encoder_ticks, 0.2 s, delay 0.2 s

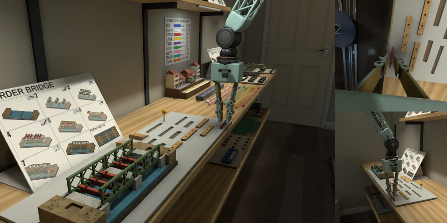R joints 10 43 107 0 30 -99, 769 -127 57, 0 0 -100, 100 -1 0, 21. Torso joints 163. Camera 490 1019 430, 42 -86 -29, -90 -44 0
2159,2542,3266,2048,2385,922,21,163

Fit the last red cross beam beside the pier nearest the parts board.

2159,2552,3268,2048,2370,922,21,163
